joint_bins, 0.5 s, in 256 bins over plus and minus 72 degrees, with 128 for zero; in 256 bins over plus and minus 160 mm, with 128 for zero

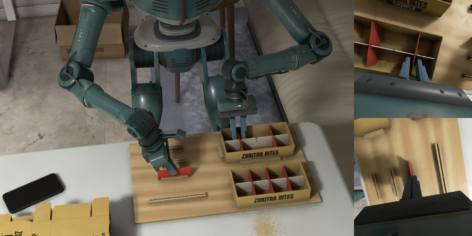R joints 52 23 -56 75 -110 81 -52, 529 -79 45, -1 38 -92, 100 1 0, 1. L joints 42 37 -66 118 -146 93 68, 420 132 47, 35 2 -94, 1 -100 -2, 16. Torso joints 357. Base. Camera 1681 -139 1301, -74 5 -67, 11 99 -4

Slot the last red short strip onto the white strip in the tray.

130 131 135 135 139 133 136 0 132 133 138 138 139 127 126 61 128 128 128 128
